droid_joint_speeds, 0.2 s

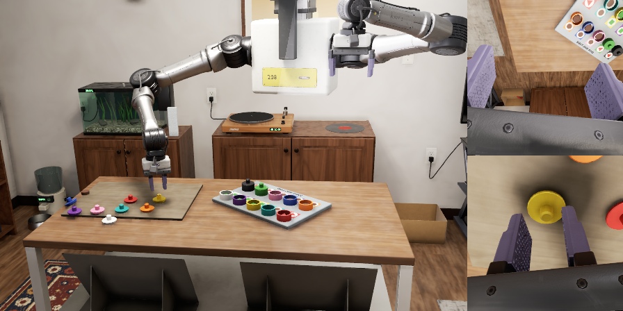R joints 52 64 -85 100 -112 65 4, 430 -393 77, 0 0 -100, 59 -81 -1, 34. L joints 107 57 -84 113 107 -105 59, 448 280 502, 0 0 -100, 0 -100 0, 94. Torso joints 717. Base. Camera 1876 496 705, -88 -36 -30, -37 93 -3

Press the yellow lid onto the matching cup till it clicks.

[0.00, 0.00, 0.00, 0.00, 0.00, 0.00, 0.00, 0.64, 0.00, 0.00, 0.00, 0.00, 0.00, 0.00, 0.00, 0.00, 0.000, 0.000, 0.000, 0.00]
